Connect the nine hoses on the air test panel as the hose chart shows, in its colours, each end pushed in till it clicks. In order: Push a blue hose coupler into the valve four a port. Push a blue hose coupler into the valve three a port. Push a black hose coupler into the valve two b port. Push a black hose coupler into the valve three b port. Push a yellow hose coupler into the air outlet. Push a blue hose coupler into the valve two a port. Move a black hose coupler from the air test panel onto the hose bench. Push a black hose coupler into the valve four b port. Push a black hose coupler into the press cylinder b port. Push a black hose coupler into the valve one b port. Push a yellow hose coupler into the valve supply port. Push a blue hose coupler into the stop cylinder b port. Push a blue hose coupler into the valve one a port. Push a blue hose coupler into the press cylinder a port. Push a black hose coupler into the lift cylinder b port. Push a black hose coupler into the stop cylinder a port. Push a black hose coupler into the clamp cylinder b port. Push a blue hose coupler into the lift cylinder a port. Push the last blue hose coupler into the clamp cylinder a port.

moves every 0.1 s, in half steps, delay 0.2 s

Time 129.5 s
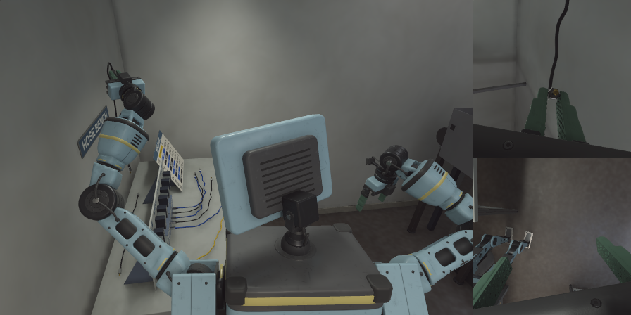C529 R628667462493599513589500547110e679644401 L396556502442473577420500440014e412622405

hold
hold
hold
hold
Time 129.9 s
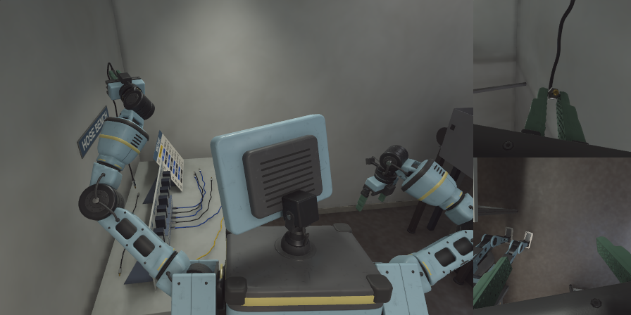C529 R628667462493599513589500547110e679644401 L396556502442473577420500440014e412622405

hold
hold
hold
hold
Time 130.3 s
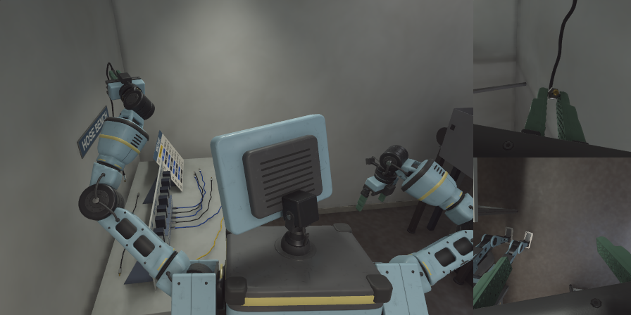C529 R628667462493599513589500547110e679644401 L396556502442473577420500440014e412622405

hold
hold
hold
hold
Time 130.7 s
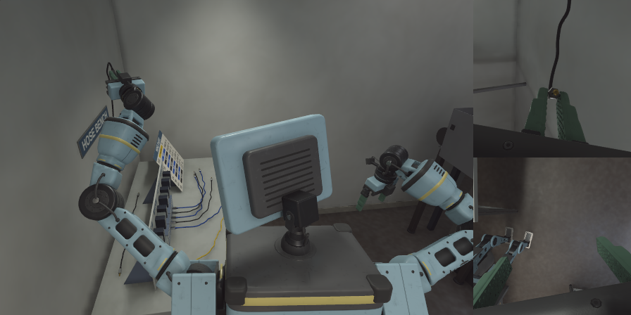C529 R628667462493599513589500547110e679644401 L396556502442473577420500440014e412622405

hold
hold
hold
hold
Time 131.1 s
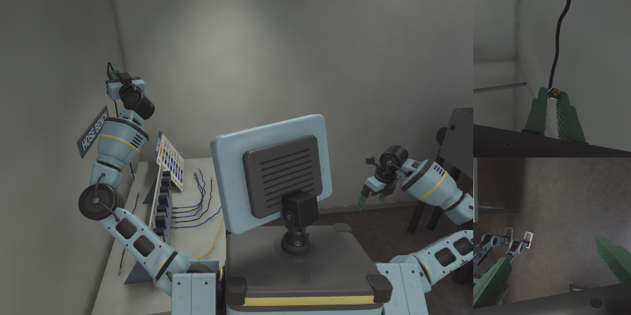C529 R628667462493599513589500547110e679644401 L396556502442473577420500440014e412622405

hold
hold
hold
hold
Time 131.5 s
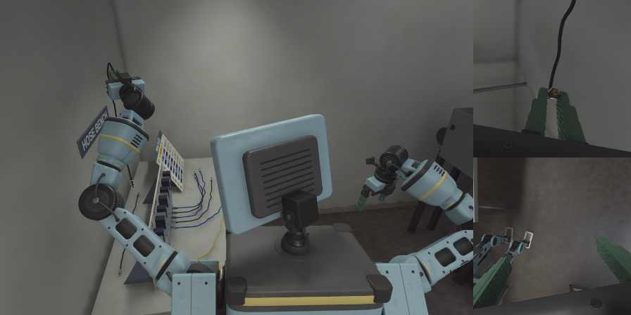C529 R628667462493599513589500547110e679644401 L396556502442473577420500440014e412622405

hold
hold
hold
hold
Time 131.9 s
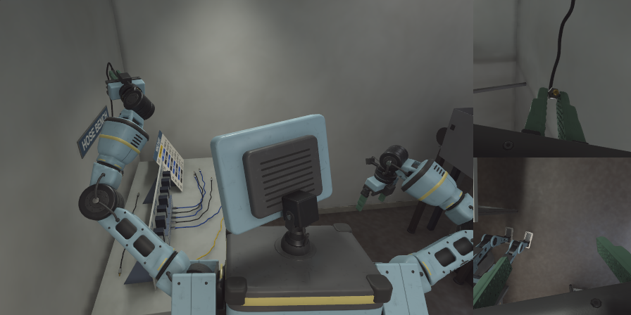C529 R628667462493599513589500547110e679644401 L396556502442473577420500440014e412622405

hold
hold
hold
hold
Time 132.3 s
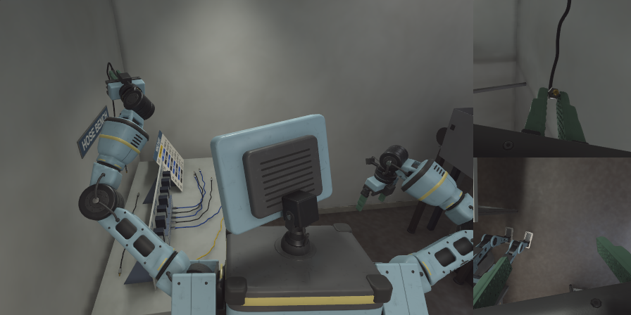C529 R628667462493599513589500547110e679644401 L396556502442473577420500440014e412622405

hold
hold
hold
hold
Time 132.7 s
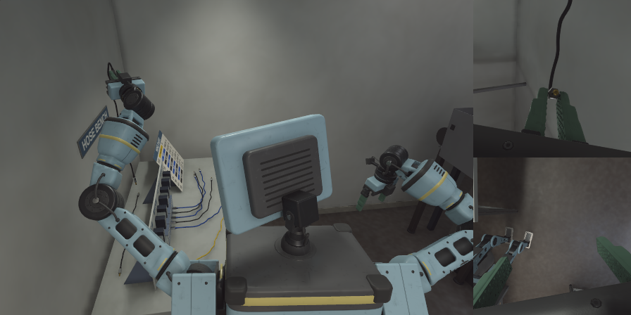C529 R628667462493599513589500547110e679644401 L396556502442473577420500440014e412622405

hold
hold
hold
hold
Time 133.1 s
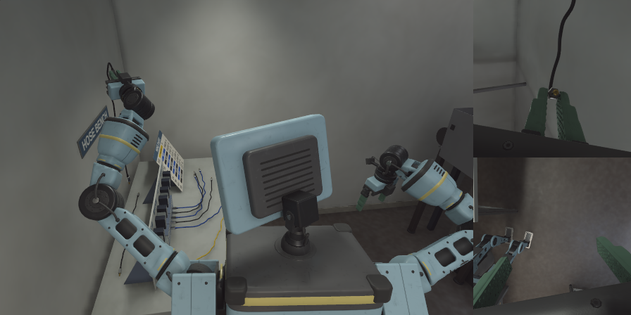C529 R628667462493599513589500547110e679644401 L396556502442473577420500440014e412622405

hold
hold
hold
hold
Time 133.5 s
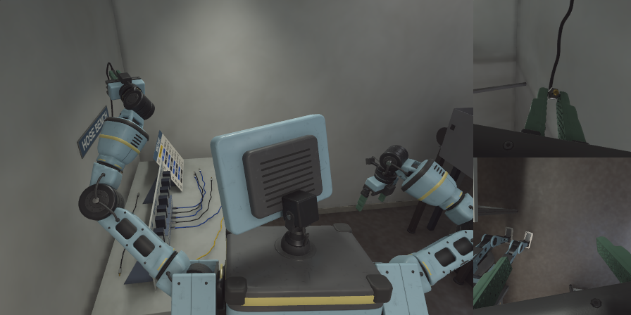C529 R628667462493599513589500547110e679644401 L396556502442473577420500440014e412622405

hold
hold
hold
hold
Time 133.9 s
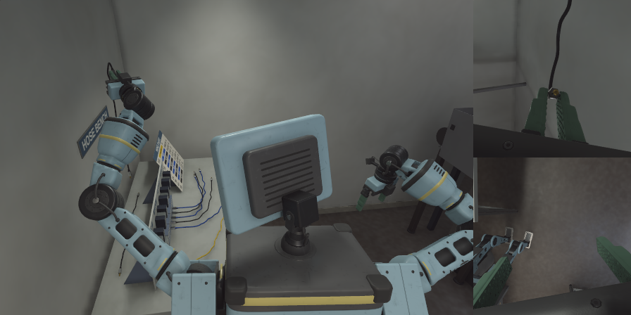C529 R628667462493599513589500547110e679644401 L396556502442473577420500440014e412622405

hold
hold
hold
hold
